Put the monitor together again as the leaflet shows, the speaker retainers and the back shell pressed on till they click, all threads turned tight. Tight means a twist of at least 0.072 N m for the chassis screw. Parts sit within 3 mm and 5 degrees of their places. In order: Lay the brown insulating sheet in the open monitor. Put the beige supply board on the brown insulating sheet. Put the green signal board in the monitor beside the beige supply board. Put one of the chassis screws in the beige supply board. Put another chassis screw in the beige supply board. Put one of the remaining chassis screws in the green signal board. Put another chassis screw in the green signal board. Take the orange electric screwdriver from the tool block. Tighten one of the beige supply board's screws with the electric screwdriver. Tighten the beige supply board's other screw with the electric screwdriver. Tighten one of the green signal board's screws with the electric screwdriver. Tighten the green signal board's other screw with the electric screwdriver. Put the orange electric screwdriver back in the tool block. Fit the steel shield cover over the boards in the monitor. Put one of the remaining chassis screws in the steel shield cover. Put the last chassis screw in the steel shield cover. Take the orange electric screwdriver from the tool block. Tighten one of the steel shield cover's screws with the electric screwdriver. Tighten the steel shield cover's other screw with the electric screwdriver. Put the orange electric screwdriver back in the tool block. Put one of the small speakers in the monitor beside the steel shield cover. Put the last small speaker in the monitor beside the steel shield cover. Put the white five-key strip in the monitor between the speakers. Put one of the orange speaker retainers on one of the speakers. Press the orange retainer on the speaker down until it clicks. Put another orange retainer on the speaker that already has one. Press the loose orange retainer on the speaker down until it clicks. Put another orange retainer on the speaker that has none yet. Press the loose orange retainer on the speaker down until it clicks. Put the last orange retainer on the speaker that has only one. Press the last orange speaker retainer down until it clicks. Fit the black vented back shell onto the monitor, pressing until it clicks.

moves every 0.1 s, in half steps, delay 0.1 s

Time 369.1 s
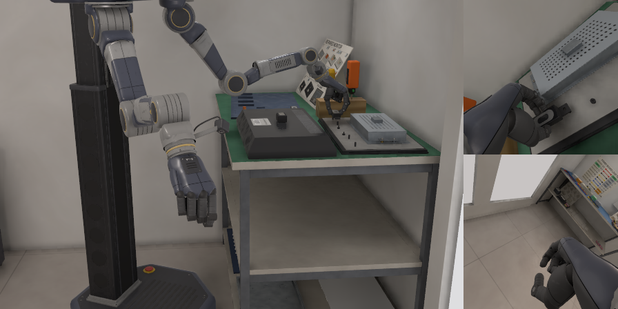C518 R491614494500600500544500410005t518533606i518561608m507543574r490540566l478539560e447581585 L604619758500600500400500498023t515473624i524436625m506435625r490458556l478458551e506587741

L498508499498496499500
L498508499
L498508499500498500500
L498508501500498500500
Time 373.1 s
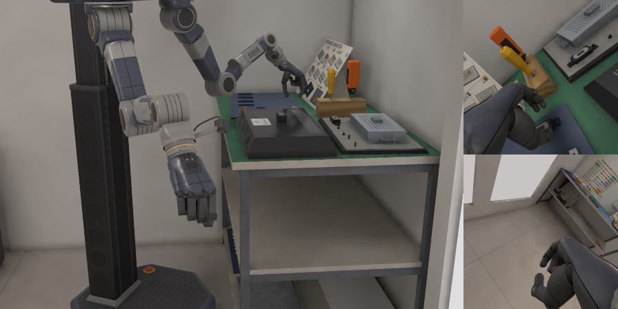C518 R491614494500600500544500410005t518533606i518561608m507543574r490540566l478539560e447581585 L568610802500600499400500499038t515480624i524427626m506427625r490460566l478461560e494591753

L508528550
L502528521
hold
L498502499
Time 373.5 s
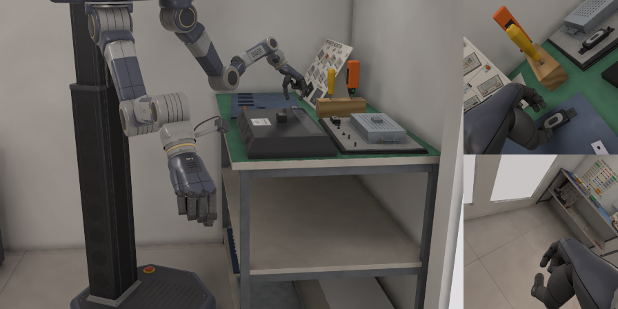C518 R491614494500600500544500410005t518533606i518561608m507543574r490540566l478539560e448581585 L570616812499600500400499500038t515480624i524427626m506427625r490460566l478461560e497587760

hold
hold
hold
L500514500
L501530498499502498500
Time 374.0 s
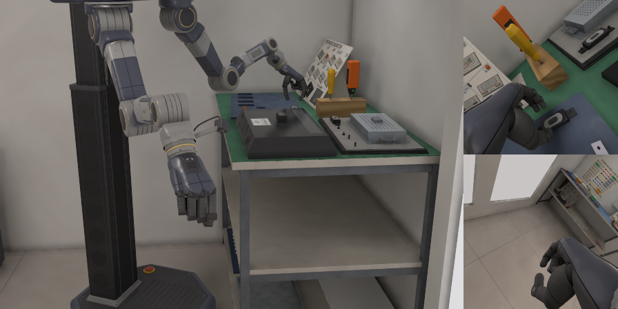C518 R491614494500600500544500410005t518533606i518561608m507543574r490540566l478539560e447581585 L570616812500600500400500500038t515480624i524427626m506427625r490460566l478461560e497587760

L501538498
L498536499
L498534499
L498528499
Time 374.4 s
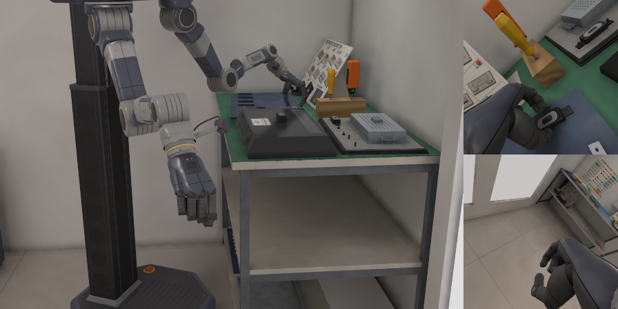C518 R491614494500600500544500410005t518533606i518561608m507543574r490540566l478539560e447581585 L570623812501600500400501501038t515480624i524427626m506427625r490460566l478461560e496588759

L498514499
hold
hold
Lt500496500i500506499m500504500
hold
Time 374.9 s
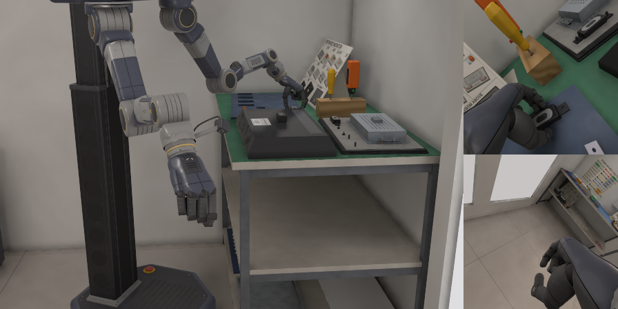C518 R491614494500600500544500410005t518533606i518561608m507543574r490540566l478539560e447581585 L570627812501600500400501501038t515480624i524427626m506427625r490460566l478461560e495589758

Lt500496500i500506500m500504500
Lt500496500i500504500m500504500
Li500504500m500504500
Lt500496500m500504500
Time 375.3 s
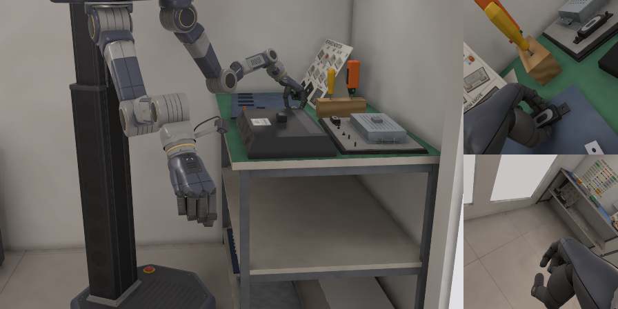C518 R491614494500600500544500410005t518533606i518561608m507543574r490540566l478539560e447581585 L570627811501600500400501501028t515475624i524434625m506431625r490460566l478461560e495589758

Lt500501500i499500500m500504500
Lt500499500i499501500m501500500
Lt500492498i499504499m500503499r500500499l501500499
Lt501483496i499508498m500505498r500500497l501500497
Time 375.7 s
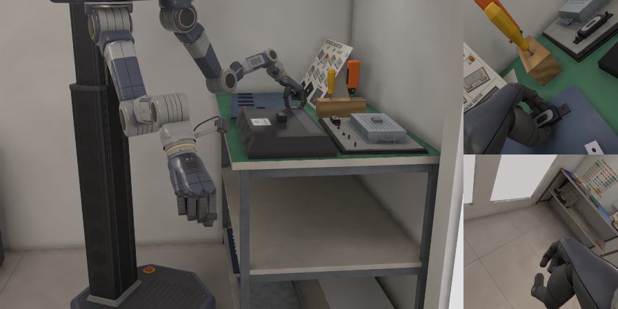C518 R491614494500600500544500410005t518533606i518561608m507543574r490540566l478539560e447581585 L570627811501600500400501501026t515476625i524434626m506435625r490460566l478461560e495589758

Lt502479494i499510497m499509497
Li499510497r500500497l501500497
Li499511496m500510496r500500497l501500497
hold
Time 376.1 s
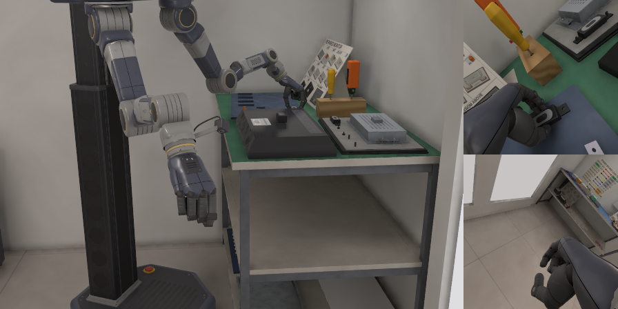C518 R491614494500600500544500410005t518533606i518561608m507543574r490540566l478539560e447581585 L570627811501600500400501501023t515473624i524435625m506435625r491460563l479461557e495589758

Li498511497r499500497l500500498
Lt502480494r499500497l500500498
L498484501
L501468498r500499498l500499498
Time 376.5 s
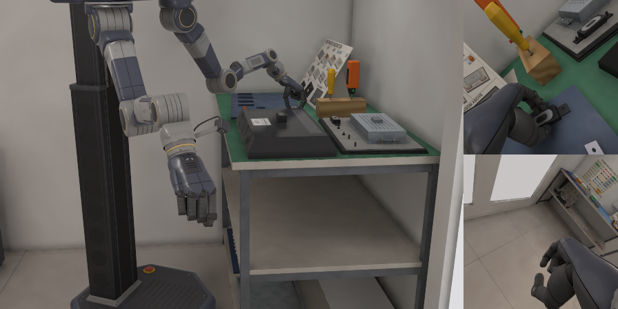C518 R491614494500600500544500410005t518533606i518561608m507543574r490540566l478539560e447581585 L570627811501600500400501501023t515473624i524436625m507435625r490460559l479461554e495589758

L504454487
L507450469
L513450443r500499499l500499499
L521454423
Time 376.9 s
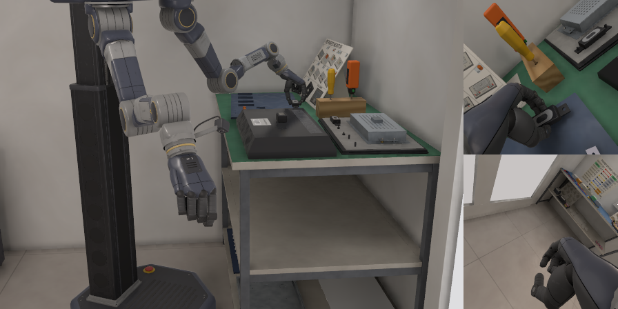C518 R491614494500600500544500410005t518533606i518561608m507543574r490540566l478539560e447581585 L571619808501600500400501501023t515473624i523436625m507435625r490459558l479460552e496589757

L525462409
L526472404t503480495r500499499l500499499
L525482401
L525488401499498502500
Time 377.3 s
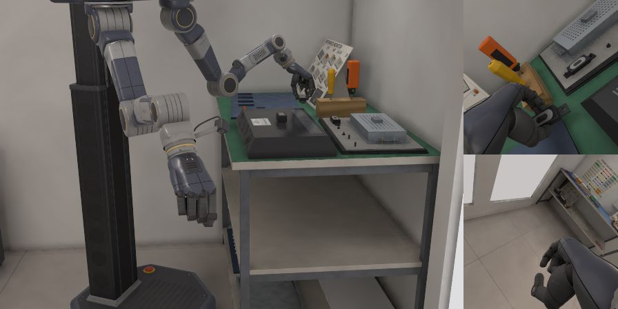C518 R491614494500600500544500410005t518533606i518561608m507543574r490540566l478539560e447581585 L577611789501600500400501501023t515473624i523436625m507435625r490459557l478459551e496592750

L526494399t503480494r499499499
L527498400
L527500400
L527500402
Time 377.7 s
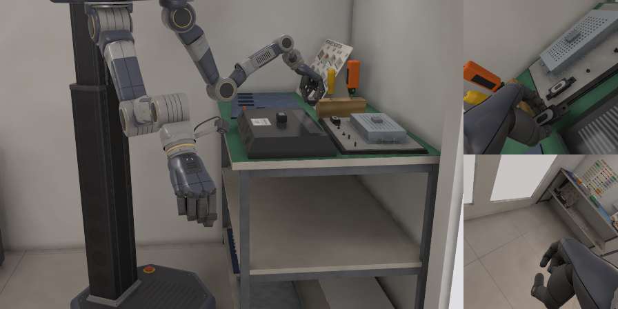C518 R491614494500600500544500410005t518533606i518561608m507543574r490540566l478539560e447581585 L583609767500600500400500500023t516473625i523436625m507435625r490457556l478458551e495594742

L527498402
L527498402
L527498400498498499500
L527500400
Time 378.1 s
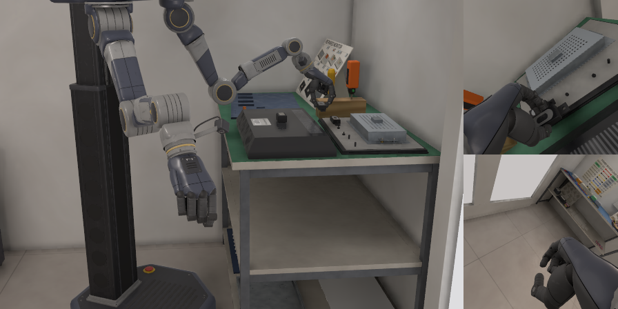C518 R491614494500600500544500410005t518533606i518561608m507543574r490540566l478539560e447581585 L589609745500600500400500500023t516473625i523436625m507435625r490457556l478458551e496594736

L527500400
L525500401
L527502402501500498500
L526508404
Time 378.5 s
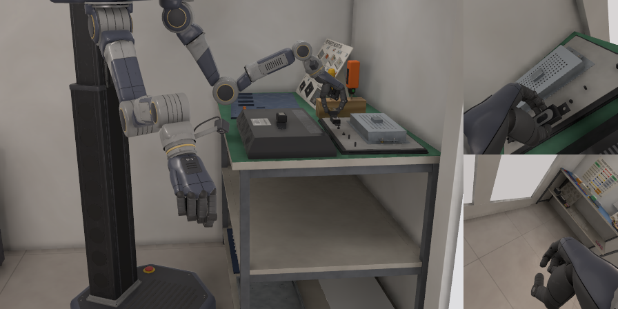C518 R491614494500600500544500410005t518533606i518561608m507543574r490540566l478539560e447581585 L595609723500600500400500499023t516473625i523436625m507435625r490457556l478458551e500592729

L526516404
L524524405500498500500
L524528411
L521530423
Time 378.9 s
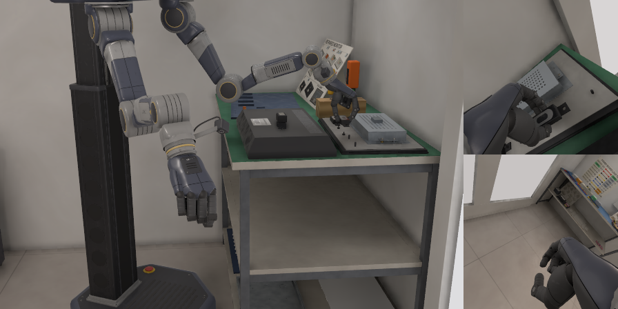C518 R491614494500600500544500410005t518533606i518561608m507543574r490540566l478539560e447581585 L601613702500600500400500498023t516473625i523435625m507435625r490457556l478458551e505588722

L514526444
L508518465
L503508484t501480494m499509497
hold
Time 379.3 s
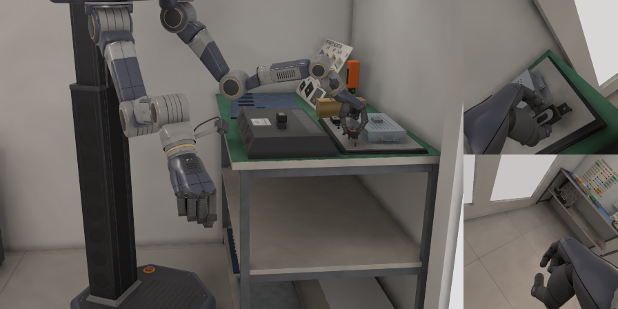C518 R491614493500600500544500410005t518533606i518561608m507543574r490540566l478539560e447581585 L605619688500600500400500498023t516473625i523435625m507435625r490457556l478458551e508585717

hold
hold
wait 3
L499498504
hold
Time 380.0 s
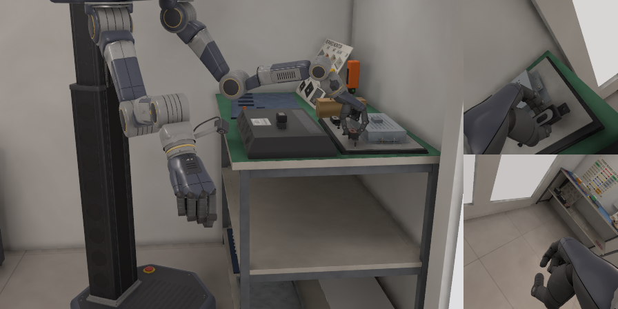C518 R491614494500600500544500410005t518533606i518561608m507543574r490540566l478539560e447581585 L605619687500600500400500498023t515473624i523436625m506435625r490457556l478458551e508585717

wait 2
L499500502
L499504502498498501500
L499508502
L500508500498500499500
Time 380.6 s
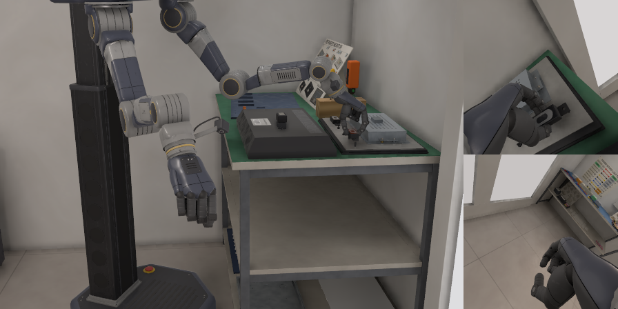C518 R491614494500600500544500410005t518533606i518561608m507543574r490540566l478539560e447581585 L605620688499600499400499497023t515473624i523436625m506435625r490457556l478458551e508585717

L498508499498500499500
L498508501
L497510503
L497510503
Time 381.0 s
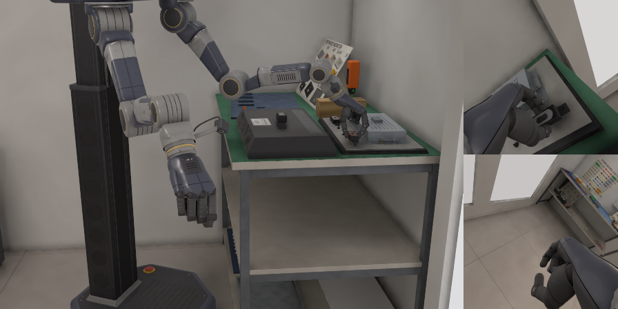C518 R491614494500600500544500410005t518533606i518561608m507543574r490540566l478539560e447581585 L605622687500600498400500497023t515473624i523436625m506435625r490457556l478458551e507585717

L499508502
L499508502
L498508501
L497508503
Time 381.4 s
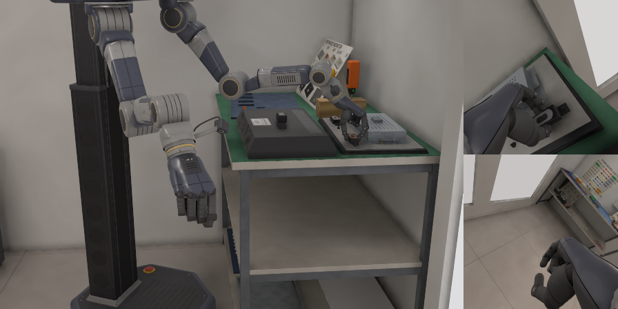C518 R491614494500600500544500410005t518533606i518561608m507543574r490540566l478539560e447581585 L605624687500600498400500497023t515473624i523436625m506435625r490457556l478458551e507585717

L499506502
hold
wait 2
Lt501490498i500505499m500504499
Lt500499500i500500501m500501500
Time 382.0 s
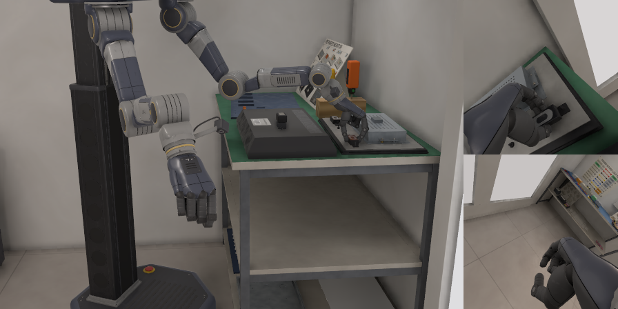C518 R491614494500600500544500410005t518533606i518561608m507543574r490540566l478539560e447581585 L606625687500600498400500497024t515474625i524435626m506435625r490457556l478458551e507585717

Lt500501500i500498500m500498500
Lt500502500i500497500m500497500
Lt500503499i500496499m500496499
Lt500505500i500494500m500495500r500501502l500501501
Lt500504500r500502506l501503503
Lt500502500i500497500m500496501r500501504l500501504
